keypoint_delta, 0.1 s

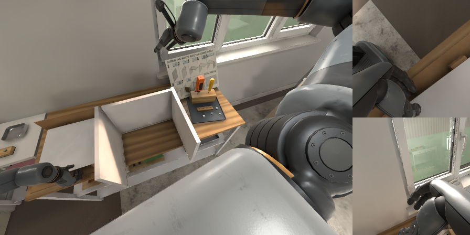R -67 257 546, -68 70 23, 32 -1 95, 50, tips 17 14 124, 27 80 125, 6 80 125, -16 80 121. L -547 701 145, -24 70 67, -23 -72 66, 22, tips 17 -28 123, 25 -66 125, 6 -66 125, -14 -66 121. Base. Head -29 55. Camera 1515, 0 82 57, 100 0 0

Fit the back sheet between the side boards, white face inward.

R500500500501500504498500496t500500500i500500500m500500500r500500500 L499505500500497503502504497t500500500i500501500m500500500r500501500 B500500500
